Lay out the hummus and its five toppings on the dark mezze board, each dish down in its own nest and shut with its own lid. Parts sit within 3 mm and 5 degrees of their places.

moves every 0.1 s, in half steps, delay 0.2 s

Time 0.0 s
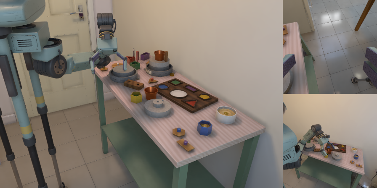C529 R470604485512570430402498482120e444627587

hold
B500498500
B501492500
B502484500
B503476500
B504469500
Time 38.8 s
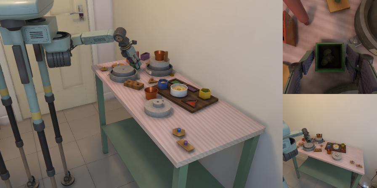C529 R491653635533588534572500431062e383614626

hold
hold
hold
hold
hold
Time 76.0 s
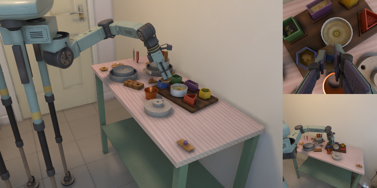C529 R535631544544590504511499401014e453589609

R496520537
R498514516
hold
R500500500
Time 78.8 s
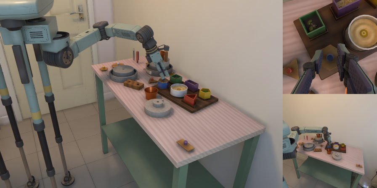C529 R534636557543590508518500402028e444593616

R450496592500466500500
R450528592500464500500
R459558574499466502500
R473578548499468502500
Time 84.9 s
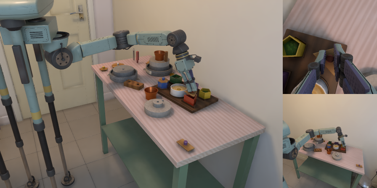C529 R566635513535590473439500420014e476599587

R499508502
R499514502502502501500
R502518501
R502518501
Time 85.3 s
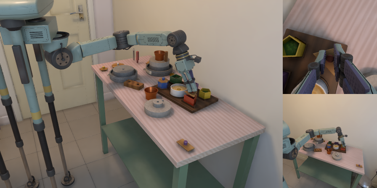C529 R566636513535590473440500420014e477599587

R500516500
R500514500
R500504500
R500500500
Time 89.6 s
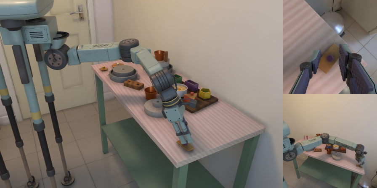C529 R548650437542590488472500404036e490595529

R500508500
hold
hold
R500500500500500500482
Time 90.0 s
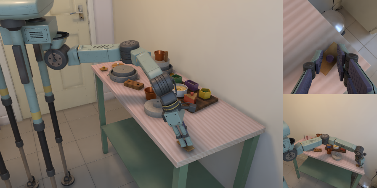C529 R548653437542590488473500404028e490597529

hold
hold
hold
hold
hold
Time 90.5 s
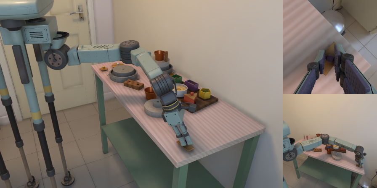C529 R548653437542590488473500404017e490597529

hold
hold
R500500500500500500490
hold
hold
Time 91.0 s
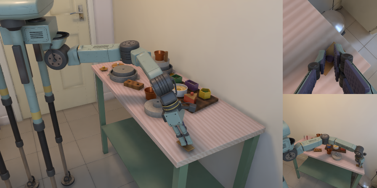C529 R548653437542590488473500404015e490597529

hold
hold
hold
R500486500
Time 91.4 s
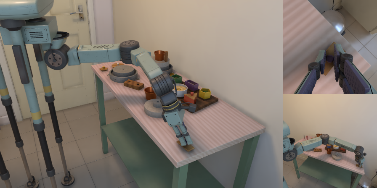C529 R548653437542590488473500404014e490597529

R500468500
R502436507
R504414519
R509408544
R515416568500498500500
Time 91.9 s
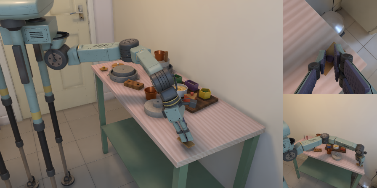C529 R548649437542590488473500404014e490594529

R521438590
R523460603
R524482610
R525492614500498500500
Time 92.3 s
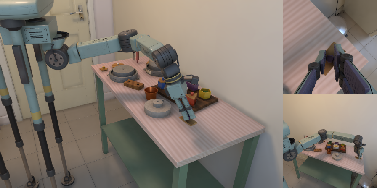C529 R550629450543590488473500404014e489586540

R526500613e486512587
R525500614
R527502615501498503500
R526500613
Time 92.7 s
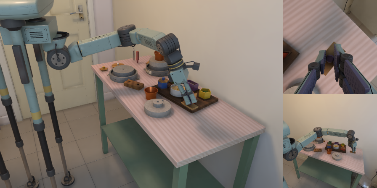C529 R555627473543590488474500403014e486586559

R526500613500498500500
R525500614
R526500613500498500500
R526500613
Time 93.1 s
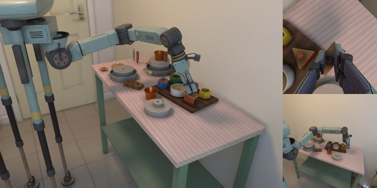C529 R561627497542590489475500403014e481588575

R525500614502498501500
R525502614
R524504610500498500500
R524510610
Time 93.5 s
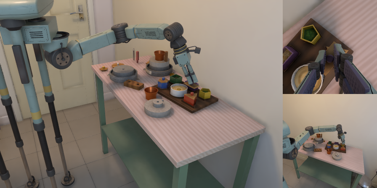C529 R566627521542590489476500403014e474590588

R523522603501498498500
R520532589
R512536558
R506532530
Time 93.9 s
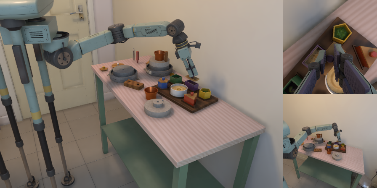C529 R571629544543590490477500403014e469593596

R503520510
R500506500
hold
hold
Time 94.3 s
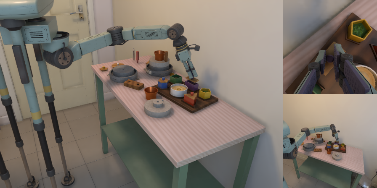C529 R573636552543590490477500403014e467596599

R500508500
R500516500
R500518500
R500516500
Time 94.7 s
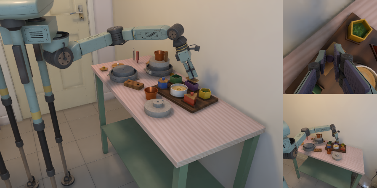C529 R573636552543590490477500403014e467597599

R500514500
R500512500499500502500
hold
R500500500
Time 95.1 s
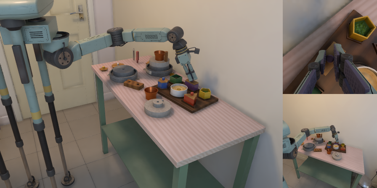C529 R573640552543590490477500403014e467598599

hold
hold
R500500500500500500513
hold
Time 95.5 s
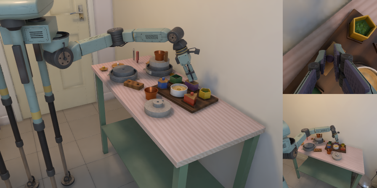C529 R573640552542590490477500403014e467598599

hold
hold
hold
hold
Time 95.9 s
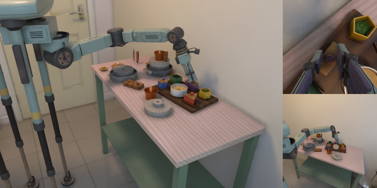C529 R573640552542590490477500403027e467598599

R500492500
R500480500
R499456502
R499428504500498500500
R491410518500494500509e494460498
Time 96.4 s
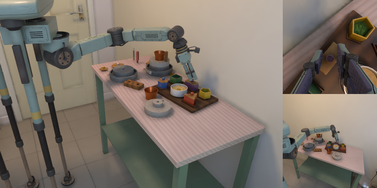C529 R573637552542590490477500403027e467598599

R481408538501488498500e484460509
R469424563500482500500
R459442581500478500500
R453464595500476500500
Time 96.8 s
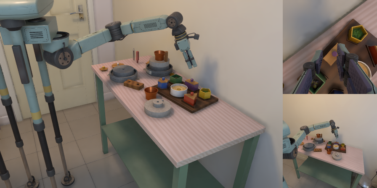C529 R571622556543590492482500402027e466590599

R449482600501476498500
R449494600500476500500
R450500598500476500500
R449500600500476500500
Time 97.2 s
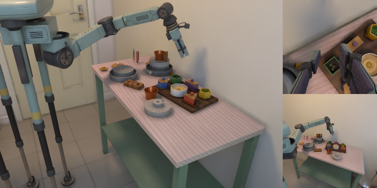C529 R560613577545589500500500400036e454585608

R448500602500476500500
R448500602500474500500
R450500598500476500500
R450500598501476498500
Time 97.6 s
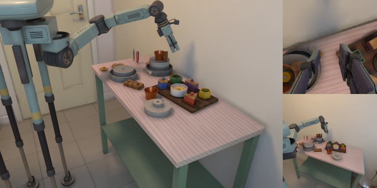C529 R549613598545589508518500402036e440585616

R449500600501476498500
R447500604500474500500
R449500600502476501500e454506514
R450506598502476501500
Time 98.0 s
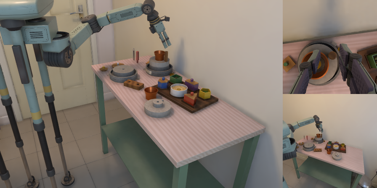C529 R538613619544589516535499406036e428586622

R449512600500476500500
R451528595500476500500
R454548587503474499500
R462570571503476499500
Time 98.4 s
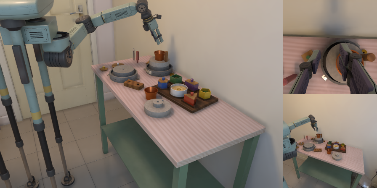C529 R528614640540589523551499414036e418587625

R470590557503476499500
R481596540500480500500
R487596523500484500500
R494582510500490500500
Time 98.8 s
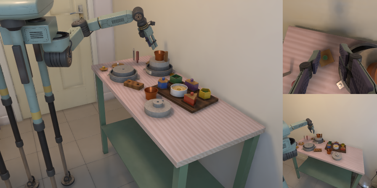C529 R520630654536588531565500424036e410594627

R499556504
R500532500
hold
hold
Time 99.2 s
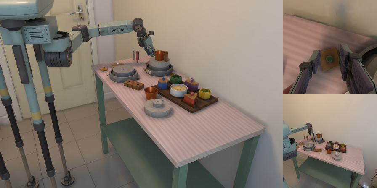C529 R519645657534588533569500428036e409602628

hold
R498506499
R497516501
R497528501
R500532500502500501491
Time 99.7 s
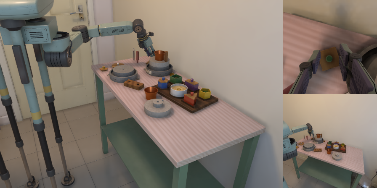C529 R519646656534588533569500428036e408602628

R500526500
R500518500
R500510500
hold
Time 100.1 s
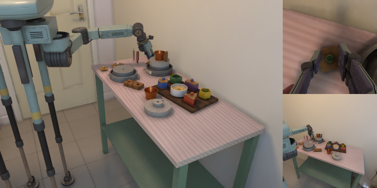C529 R519652657534588533569501428029e408605628

hold
R500498500498500499482
hold
hold
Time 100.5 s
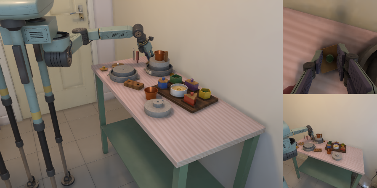C529 R519653657534588533569501428027e408606628

hold
hold
hold
hold
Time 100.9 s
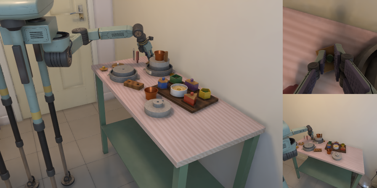C529 R519653657534588533569500428015e408606628

R500500500502500501490
hold
hold
hold
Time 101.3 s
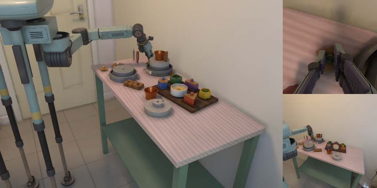C529 R519653657534588533569500428014e408606628

hold
R500488500
R500472500
R501444498
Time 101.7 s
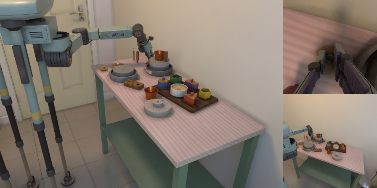C529 R519653657534588533569501428014e408606628

R501420496500502500500
R504400491500506500500
R506394483500508500500
R511396472500510500500
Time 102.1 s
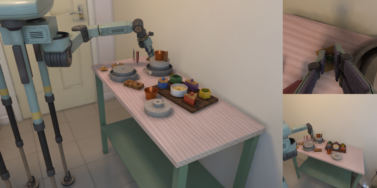C529 R519643656534588533569501427014e408601628

R517404461500512500500
R523414445500512500500
R529424430500512500500
R534448417500510500500e537476488
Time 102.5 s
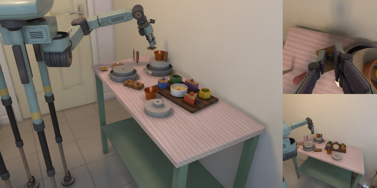C529 R521621651537588531564500423014e411590626

R539470408500510500500
R542486402498512499500
R540496400498512499500
R540500400500512500500
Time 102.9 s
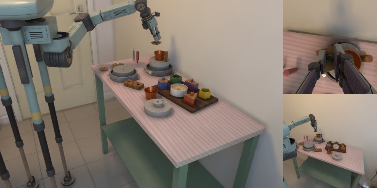C529 R528609634539588528557501418014e418584624

R540502402500510500500
R542500401500510500500
R540500400500512500500
R540502400500512500500
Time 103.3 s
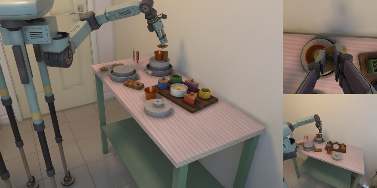C529 R535609616541588525551500414014e428581620

R540508400498512499500
R541520404498512499500
R538536407500512500500
R533558420500510500500
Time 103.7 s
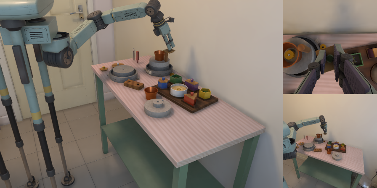C529 R545609592543588521543500410014e439579615

R525578435498510499500
R518586458498508499500
R510586474500506500500
R504566489500504500500
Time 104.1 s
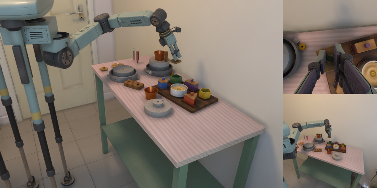C529 R552621575544588518536500407014e449583611

R500542496
R500518500
hold
R500498500
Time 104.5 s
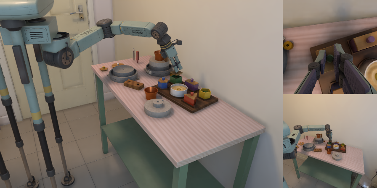C529 R554634572545588516533500406014e451590611

hold
hold
hold
R500508500
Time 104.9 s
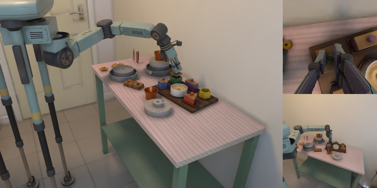C529 R553635572545588516533500406014e451590611

R499516502500502500500e501514503
R499518502e501516503
R500518500
R500516500
R500512500
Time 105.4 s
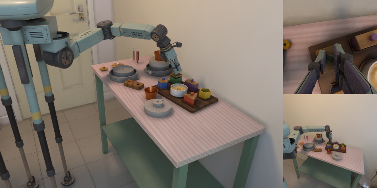C529 R553638572545588516532500405014e451592612

hold
R500500500
hold
hold
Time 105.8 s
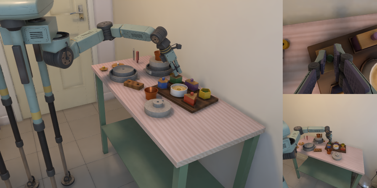C529 R553640572545588516532500405014e451593612

R500500500502500501514
hold
hold
hold
hold
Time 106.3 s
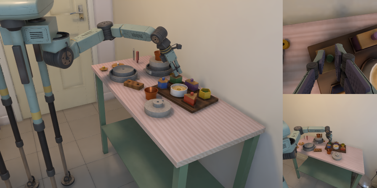C529 R553640572545588516532501405022e451593612

hold
R500492500
R500480500
R491460507
R476442519
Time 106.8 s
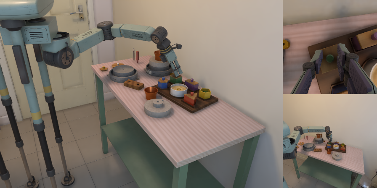C529 R553639572545588516532501405028e451593612

R456442537498498499508
R432460555497496501500
R417482567499494502500
R411492571499494502500
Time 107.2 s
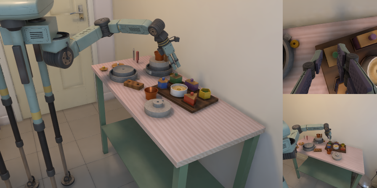C529 R549629576545588516533501406028e446588614

R411498571499494502500
R411502571499492502500
R410502573499492502500
R411502571499494502500
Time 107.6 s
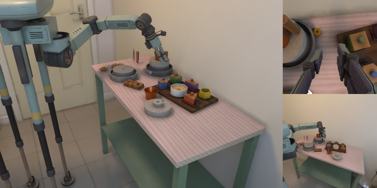C529 R531626590544588517537500407031e426588623

R410500573499494504500
R408502572499492504500
R411500571499492502500
R411502571499492502500
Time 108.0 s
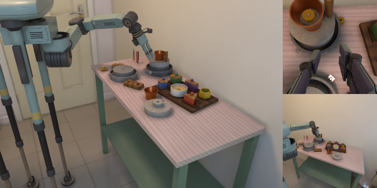C529 R512626605542588519541500409036e404591627

R411500571499494502500e405528490
R410500573499494502500
R412504573499494502500
R410508573501492503500
